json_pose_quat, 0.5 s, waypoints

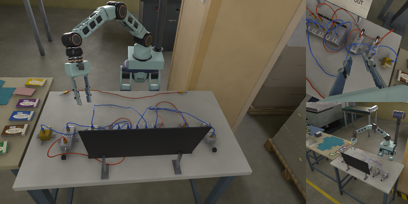R 641 -335 1110, 44 12 -89, 62 -76 20, 40. Base. Camera 1406 -137 1809, -72 14 -68, 11 99 9
{"arm": {"position": [0.641, -0.335, 1.110], "rotation": [0.021, 0.908, 0.345, 0.236], "gripper": 0.040}, "base": [0.000, 0.000, 0.000]}

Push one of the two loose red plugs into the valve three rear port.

{"arm": {"position": [0.584, -0.362, 1.132], "rotation": [0.112, 0.857, 0.477, 0.162]}}
